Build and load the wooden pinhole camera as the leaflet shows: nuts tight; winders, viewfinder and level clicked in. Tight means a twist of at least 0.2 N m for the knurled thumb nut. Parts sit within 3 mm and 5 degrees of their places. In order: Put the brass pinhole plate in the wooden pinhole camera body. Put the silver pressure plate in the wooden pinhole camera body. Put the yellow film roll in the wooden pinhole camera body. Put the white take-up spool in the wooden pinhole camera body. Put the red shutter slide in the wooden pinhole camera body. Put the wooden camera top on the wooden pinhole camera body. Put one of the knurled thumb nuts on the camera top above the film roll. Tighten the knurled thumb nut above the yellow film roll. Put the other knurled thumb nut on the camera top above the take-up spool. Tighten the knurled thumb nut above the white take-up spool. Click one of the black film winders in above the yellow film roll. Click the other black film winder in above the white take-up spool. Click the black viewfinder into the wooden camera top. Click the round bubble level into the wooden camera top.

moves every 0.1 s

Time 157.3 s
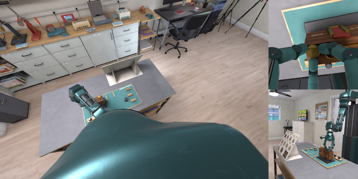C561 R395680321501600500599499483024t500480651i517510651m482510652e461633275

R500500500500446500500
R500500501499443500500
R500500501499442500500t500499500i501501500m499501500
R500500500499442500500t500498501i502501501
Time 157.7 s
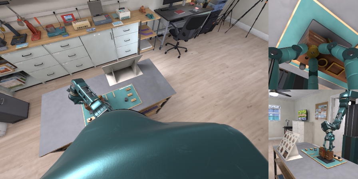C561 R395680321501600501582499558024t500479651i517510651m482510652e456625284

R500499500499443500500
R499499500499448500500t500501501i499500501m501499501
R499500499499460500500t500504500i497498500m503498501
R500502499499474500500i497498500
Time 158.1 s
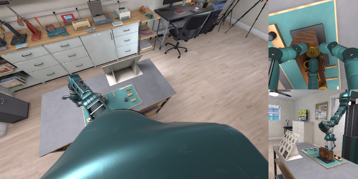C561 R395680321500600500523500597025t500479653i518510652m482510652e446610293

R501502499500494500500t500503499i496498499m503498499
R500501500500513500500t500505498i493496497m507496496
R501501501500532500500t500507497i492495496m509495495
R500501501500546500500t500507497i491495495m509495495
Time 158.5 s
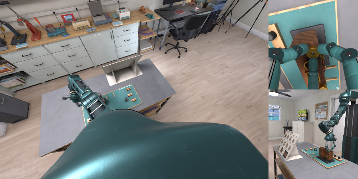C561 R395680321500600500535500594020t500481652i515509652m484509652e448613292

R501501500500554500500t500506497i493496496m508496496
R501500500500558500500t500507496i493496496m509495495
R500500500501559500500t500507497i492496496
R500500499501558500500
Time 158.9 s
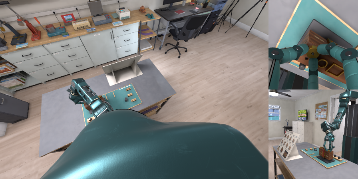C561 R395680321501600500591499541020t500481652i515509651m484509652e458627282

R500500499501556501500
R500500499501552501500t500505498i494497497m507496497
R500500500501541501500t500502499i498499499m502499499
R499500500500526500500t500499500i501500500m499500500
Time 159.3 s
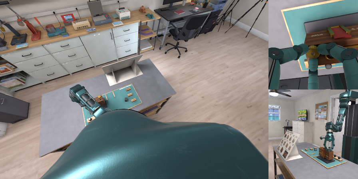C561 R395680321500600500596500471020t500481652i515509651m484509652e462634274

R499498500500506500500t500499500m499501500
R499497500500487500500t500498500i501501500m499501500
R500498500501468500500
R500499500501455500500t500499500
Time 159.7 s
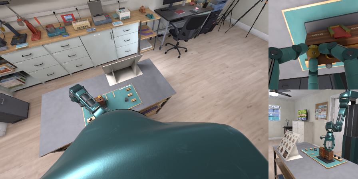C561 R395680321500600500599500483024t500479652i517510652m482510652e462633275

R501500500500446500500
R500500501499443500500
R500500501499441500500i501501500m499500500
R499499501500442500500
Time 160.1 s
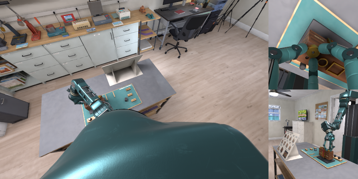C561 R395680320500600500581500558025t500479652i517510652m482510652e456625285

R499499501500444500500
R499500500499448500500t500501501i499499501m501499501
R500501499499460500500t500501500i499500500m501499500
R500502499500474500500t500504499i495497498m506497498
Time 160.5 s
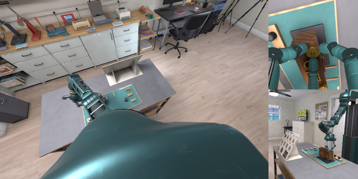C561 R395680321500600500524500597025t500479652i518510652m482510653e446610293

R501502499500494500500t500501500i500500501m501500500
R500500500500513500500t500503499i497498499m504498498
R500500501500532500500t500505498i494496497m508496497
R500501501500545500500t500504498i495497497m506497497
